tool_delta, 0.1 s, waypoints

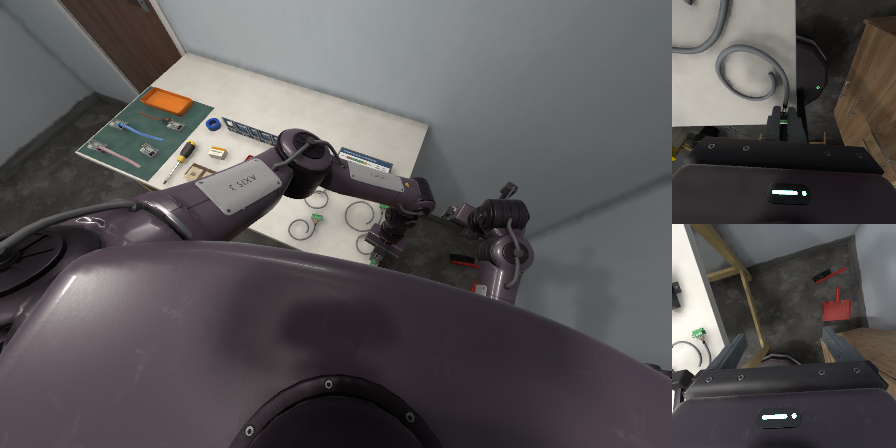R 367 601 250, 19 94 28, 83 0 -55, 110. L 127 718 186, -20 93 -30, 84 0 -55, 9. Camera 752, 0 92 39, 100 0 0

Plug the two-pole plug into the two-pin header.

R500500500500500499500 L489492455504500511491
